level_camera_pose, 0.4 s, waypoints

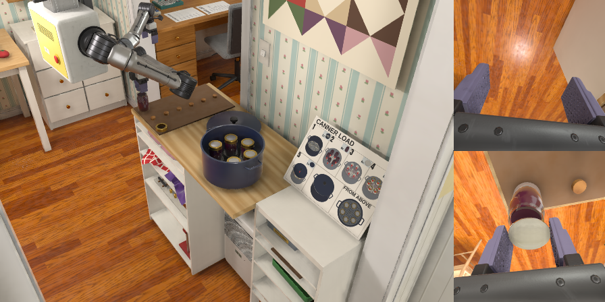R -431 1099 1926, 1 100 0, 56 0 -83, 49. L -452 1059 2429, 0 100 0, 66 0 -76, 94. Base. Camera 2083, 0 62 79, 100 0 0
R392775731501600500556500417049 L387765857500600500566500424094 B500500500

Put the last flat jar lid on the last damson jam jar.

R392775732501600500557500418044
